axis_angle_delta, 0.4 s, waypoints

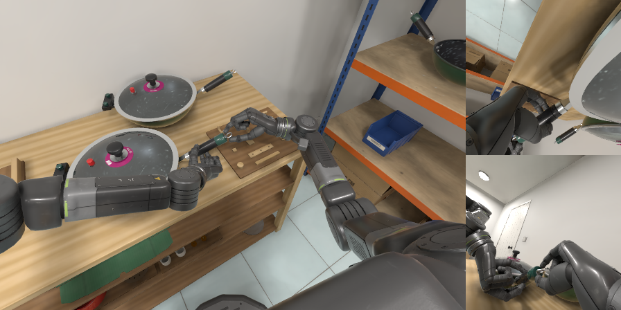R 512 -204 153, 15 88 -45, 44 35 83, 6, tips 15 32 124, 16 64 125, 6 43 74, -10 40 66, -21 39 60. L 520 -111 106, 97 -25 -2, 13 44 89, 24, tips 15 -27 124, 24 -66 125, 7 -65 125, -10 -43 55, -22 -42 51. Base. Head -22 50. Camera 64 -31 632, 59 -24 -77, -38 -93 0

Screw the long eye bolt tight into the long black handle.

right position: 0.1 0.0 -0.1; rotation: 0.15 0.88 -0.46 21.8; gripper: 0.0; thumb: 0.0 0.6 0.0; index: 0.0 -0.6 0.0; middle: 0.0 0.0 0.0; little: 0.0 0.0 0.0
left position: 0.0 0.0 0.0; rotation: -0.99 0.10 0.07 0.1; gripper: 0.9; thumb: 0.2 -1.5 -0.4; index: -0.1 0.6 -0.1; middle: -0.1 1.1 -0.4; ring: 0.0 0.1 0.0; little: 0.0 0.0 0.0
base: 0.0 0.0 0.0
